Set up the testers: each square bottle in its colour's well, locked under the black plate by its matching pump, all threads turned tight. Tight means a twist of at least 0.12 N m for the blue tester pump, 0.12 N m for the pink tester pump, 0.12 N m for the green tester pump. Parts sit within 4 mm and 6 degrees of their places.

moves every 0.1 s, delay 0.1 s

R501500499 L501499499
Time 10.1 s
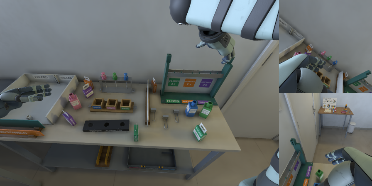C544 R563548354508572569591522466080t513490603i518589604m503590605r489590602e553505272 L428563316590514540543464417081t513510603i518411604m503411605r489410602e375566212 E485544

R502497499 L501497499
R502491499e499491501 L502490499e500490501
R501482499e500482501 L502481499e500481501
R501476499e499478501 L502475499e500476501
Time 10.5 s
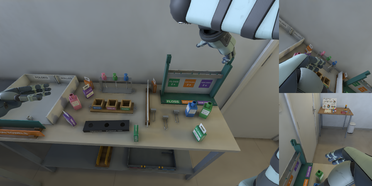C544 R563548354508572569591522466080t513490603i518589604m503590605r489590602e553505272 L428562316590514540543464417081t513510603i518411604m503411605r489410602e376566212 E485544

R502473499e497479501 L502473499e500476502
R502476499e498479501 L502475499e500477501
R501478499e499479501 L501478499e500478500
R501481499e500480502 L501480499e500479500
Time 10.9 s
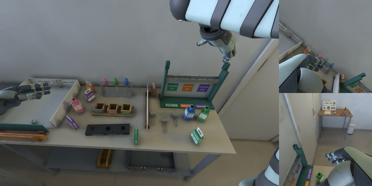C544 R563546354508572569591522466080t513490603i518589604m503590605r489590602e552505272 L428561316590514540543464417081t513510603i518411604m503411605r489410602e376566212 E485544

R501485499e502480502 L501484499e500482500
R502493499e502488502 Le500489500
hold
hold
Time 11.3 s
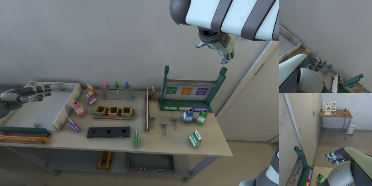C544 R563548354508572569591522466080t513490603i518589604m503590605r489590602e553505272 L428563316590514540543464417081t513510603i518411604m503411605r489410602e375566212 E485544

hold
hold
hold
B502499493
B505497482
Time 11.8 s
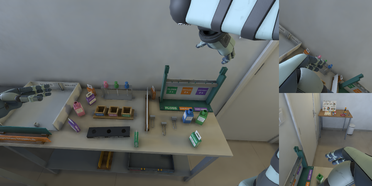C544 R563548354508572569591522466080t513490603i518589604m503590605r489590602e553505272 L428563316590514540543464417081t513510603i518411604m503411605r489410602e376566213 E485544

B508495468
B511493456
B514491446
B516490437
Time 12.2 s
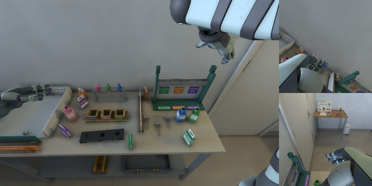C544 R564548355508572569591522466080t513490603i518589604m503590605r489590602e555505273 L428563317590514540543464417081t513510603i518411604m503411605r489410602e376566217 E485544

B518489430
B519488426
B519487424
B518487424
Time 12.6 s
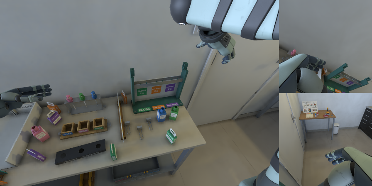C544 R563548355508572569591522466080t513490603i518589604m503590605r489590602e553505272 L428563316590514540543464417081t513510603i518411604m503411605r489410602e376566212 E485544

B518488426
B517489431
B516490438
B513491447
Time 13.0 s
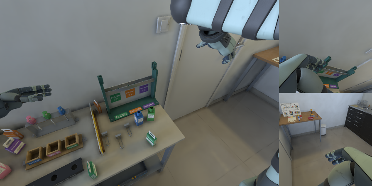C544 R563548354508572569591522466080t513490603i518589604m503590605r489590602e554505271 L428563316590514540543464417081t513510603i518411604m503411605r489410602e375566215 E485544

B511493458
B507495471
B504498484
hold
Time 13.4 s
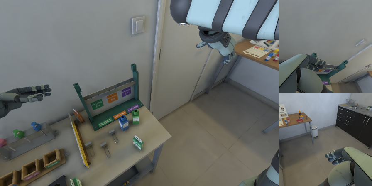C544 R563548354508572568591522466080t513490603i518589604m503590605r489590602e553505271 L428563316590515540543464417081t513510603i518411604m503411605r489410602e375566211 E485544

hold
hold
hold
hold
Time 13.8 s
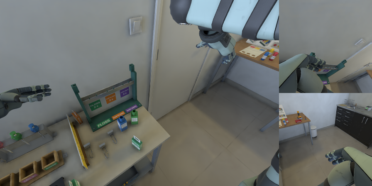C544 R563548354508572569591522466080t513490603i518589604m503590605r489590602e553505272 L428563316590514540543464417081t513510603i518411604m503411605r489410602e376566212 E485544

hold
hold
hold
hold
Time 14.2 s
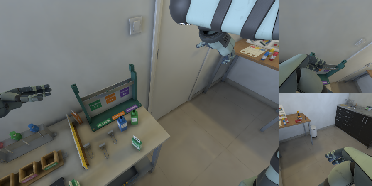C544 R563548354508572569591522466080t513490603i518589604m503590605r489590602e553505272 L428563316590514540543464417081t513510603i518411604m503411605r489410602e375566212 E485544

hold
E505500
E524502
E553504
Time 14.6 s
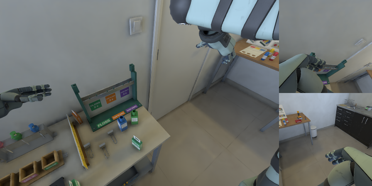C544 R564548354508572569591522466080t513490603i518589604m503590605r489590602e553505272 L428563317591514540542464417081t513510603i518411604m503411605r489410602e376566212 E486544

E586507
E616509
E638511
E650512
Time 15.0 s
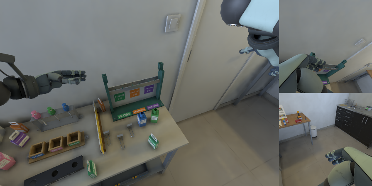C546 R605547323533572561572522434080t513490603i518589604m503590605r489590602e564504250 L465562338599514504509464407081t513510603i518411604m503411605r489410602e378566260 E507546

E651512
E640511
E620509
E591507
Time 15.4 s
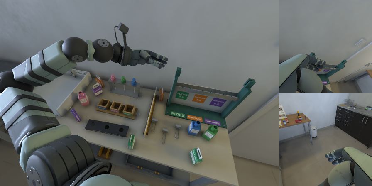C549 R639546244562572530520522404080t513490603i518589604m503590605r489590602e564503209 L535561338582514445452464420081t513510603i518411604m503411605r489410602e419565328 E543549

E556504
hold
hold
hold
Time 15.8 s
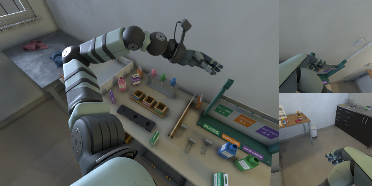C550 R638546209568572513495522403080t513490603i518589604m503590605r489590602e556503195 L561561327566514426434464434081t513510603i518411604m503411605r489410602e445564345 E558550

hold
hold
hold
L504508495503500501500r500501500
L510518491506500503500t500499501i500502501m500502500r500502500
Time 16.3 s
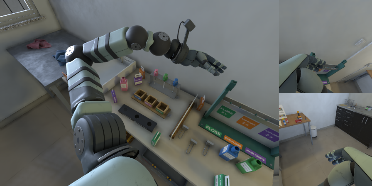C550 R638546209568572513495522403080t513490603i518589604m503590605r489590602e556503194 L562562326565516426434465434081t513510603i518411604m503411605r489410602e447564346 E558550

L516528487509501504500t500493502i500504501
L521536484512501505500t500499500i500501500m500501500
L524541482514501506500t500496501i500502501m500501500r500502500
L524542482514501507500t500499500m500502500
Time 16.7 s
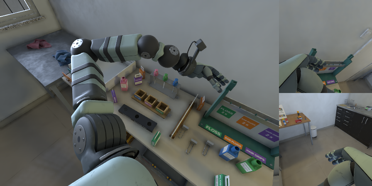C550 R638546209568572513495522403080t513490603i518589604m503590605r489590602e556503194 L571578320562533429435471430081t513507604i518413605m503412605r490412602e456557348 E558550

L524543482514501507500t500499500m500503500r500502500
L524543481514500506500t500499500i500502500m500501500
L524542481514500506500t500499500i500501500r500503500
L523542481514501506500t500490502i500503501m500503501r500504500
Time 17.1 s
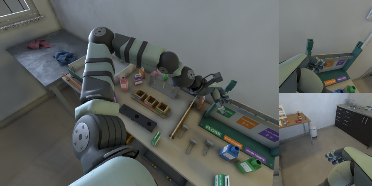C550 R638546209568572513495522403080t513490603i518589604m503590605r489590602e556503194 L581597313557553437437479425077t513505604i518416606m503414605r490415602e475549349 E558550

L524543481514501506500t500499500i500501500m500502500r500501500e558495493
L524543481514501506500t500499500i500503500m500505500r500503500e561499488
L524543481514500506500i500501499e562502483
L524543482514500507500t500499500i500498499m500504500r500503500
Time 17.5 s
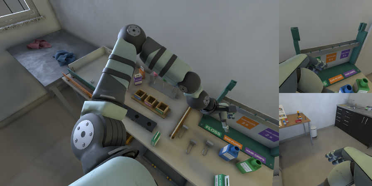C550 R638546209568572513495522403080t513490603i518589604m503590605r489590602e556503194 L592617306551570450438490423070t513502605i517421607m503419605r490418602e500548344 E558550

L523542482514501506500i500496498r500502500
L522539482513501506500t500498500i500496498m500502500r500502500
L517531486510500504500i500495499m500500499
L511521490507500503500t500488501i501500500m500504500
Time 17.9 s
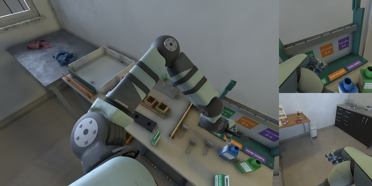C550 R638546208568572513495522403080t513490603i518589604m503590605r489590602e555503194 L600632300544581462437497422067t513501605i517421607m503421605r490420602e518551335 E558550

L504510495504500502500t500501499i500494498m500501500
Lt500502499i500498498
Li500500499m500498500
Li500504500m500499500
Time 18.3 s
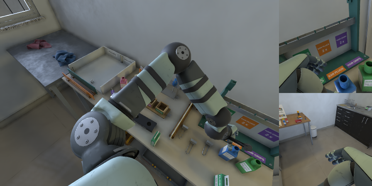C550 R638546208568572513495522403080t513490603i518589604m503590605r489590602e555503194 L602637299542584466437500422067t513499604i518418605m504422605r490421602e526553330 E558550

hold
hold
L499499500
hold
hold
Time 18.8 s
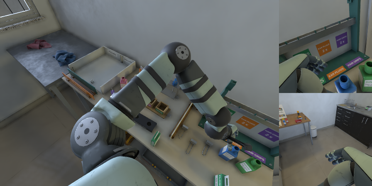C550 R638546208568572513495522403080t513490603i518589604m503590605r489590602e555503194 L602636299542584466437500422066t513500604i518421606m504422605r490421602e525553330 E558550

L501505498
L505513495t500499500m500501500r500501500
L508520492500499499500t500497500
L510522491t500491501i500503500m500502500r500503500
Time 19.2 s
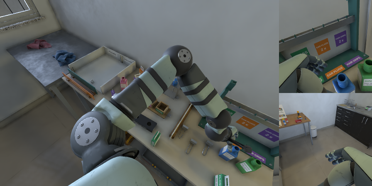C550 R638546208568572513495522403080t513490603i518589604m503590605r489590602e556503194 L605642297543584466438500422065t513499604i518421606m504422605r490421602e529557328 E558550

L511522490t500498500i500501500m500502500
L510521491t500498500i500503500m500503500r500503500
L508518492t500497500i500503500m500505500r500505500
L506514494t500496500m500505500r500505500
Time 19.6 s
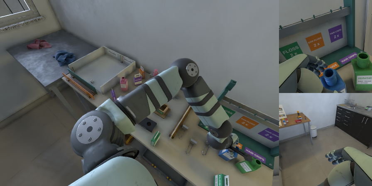C550 R638546208568572513495522403080t513490603i518589604m503590605r489590602e555503194 L609650294543584466438500422059t513495605i517424606m504425605r490424602e533563324 E558550

L503507497t500496500i500503500m500505500r500505500
Lt500496500i500503500m500505500r500505500
Lt500496500i500503500m500505500r500505500
Lt500496500i500503500m500505500r500505500
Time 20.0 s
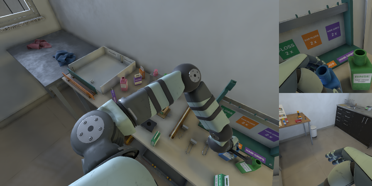C550 R638546208568572513495522403080t513490603i518589604m503590605r489590602e555503194 L610653293543584466438500422049t513491605i517427606m504431605r490431602e535566322 E558550

Lt500496500i500503500m500505500r500505500
Lt500496500i500504500m500505500r500505500
Lt500501500m499500500r500505500
Li500504500m500499500r500499500
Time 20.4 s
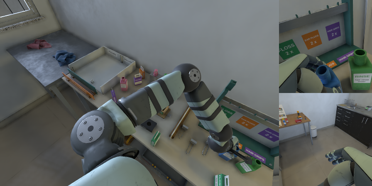C550 R638546208568572513495522403080t513490603i518589604m503590605r489590602e555503194 L610653293543584466438500422043t513489605i517432606m503435606r490436602e535566322 E558550

Li500505500
Li500505500
L498494500i500506500
L498484500t500494499i500503499m500502499r500501500
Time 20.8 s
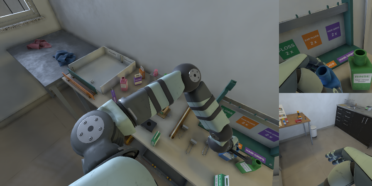C550 R638546208568572513495522403080t513490603i518589604m503590605r489590602e555503194 L610653293543584466438500422043t513491605i517436606m504434605r490435602e535566322 E558550

L493473505t501485498i500506499m500504499r500502500e490483509
L484464513t501476496i500510498m500506499r500503500e480476518
L475460520i500512498m500506499r500503499e472471523
L471460525t501478496i500515497m500508499e466470524
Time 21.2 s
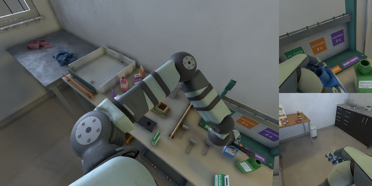C550 R638546208568572513495522403080t513490603i518589604m503590605r489590602e555503194 L604638298543584466438501421039t513487605i518436606m503435605r490436602e527556329 E558550

L468465528m500508498r500503499e460475525
L465473530t501478495r500503500e455482526
L462482532e450490527
L460490535e446499527
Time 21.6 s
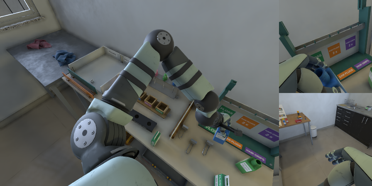C550 R638546208568572513495522403080t513490603i518589604m503590605r489590602e555503194 L592627309543583466438500421039t513488605i518436606m503436605r490436602e513548337 E558550

L459495536e442507525
L459498535e439512521
L459499535e437517516
L459499535e433522511
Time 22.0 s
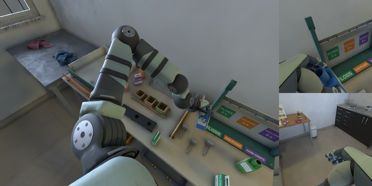C550 R638546208568572513495522403080t513490603i518589604m503590605r489590602e556503194 L572625326543584466438500421039t513488605i518436606m503436605r490436602e481551349 E558550

L459499535501500500500e434525504
L459499536e433530497
L459499536e437539491
L459499535
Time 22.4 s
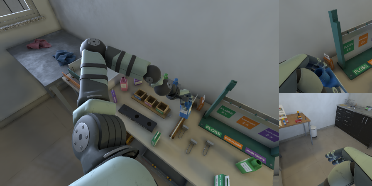C550 R638546209568572513495522403080t513490603i518589604m503590605r489590602e556503194 L557625340543584466438501422039t513488605i518436606m503436605r490436602e459560349 E558550

L459499535
L460499535
L459499535
L459499535
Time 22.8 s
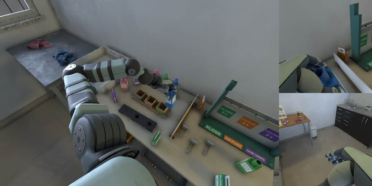C550 R638546209568572513495522403080t513490603i518589604m503590605r489590602e556503194 L538625357543583466438500422039t513488605i518436606m503436605r490436602e435586338 E558550

L459499534
L459499534
L459499535
L460499535
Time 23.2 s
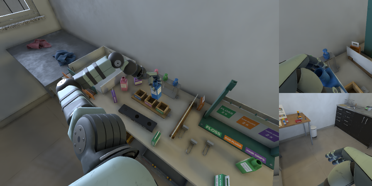C550 R638546209568572513495522403080t513490603i518589604m503590605r489590602e556503194 L522625370543583466438500422039t513488605i518436606m503436605r490436602e430592333 E558550

L462506533
L465516530
L472522523
L483521513
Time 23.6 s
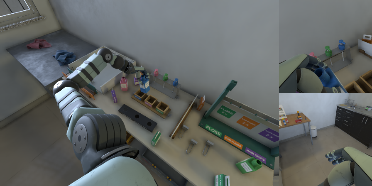C550 R638546209568572513495522403080t513490603i518589604m503590605r489590602e556503194 L506630384543583466438500422039t513488605i518436606m503436605r490436602e427593331 E558550

L493515505
hold
L500500499
hold
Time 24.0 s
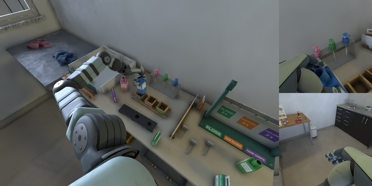C550 R638546208568572513495522403080t513490603i518589604m503590605r489590602e556503194 L503636387543584466438500422039t513488605i518436606m503436605r490436602e427593330 E558550

hold
hold
L500498498
L500498497
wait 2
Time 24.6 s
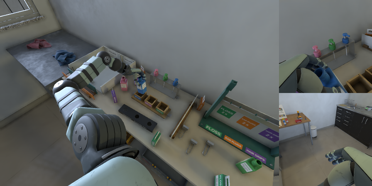C550 R638546208568572513495522403080t513490603i518589604m503590605r489590602e556503194 L503635386543584466438500422039t513488605i518436606m503436605r490436602e427593330 E558550

hold
L500501497505500504500
L500504495509501508500
L500507494511501510500
